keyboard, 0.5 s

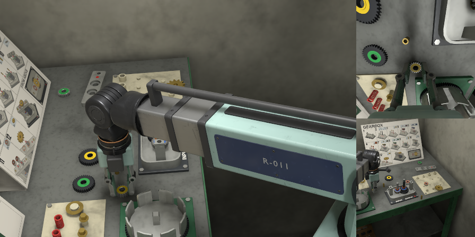R -173 916 910, 0 100 0, 100 0 6, 26. Base. Camera 934, -3 62 78, 100 5 0

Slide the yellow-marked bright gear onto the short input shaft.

> d16 r88 w22 x26
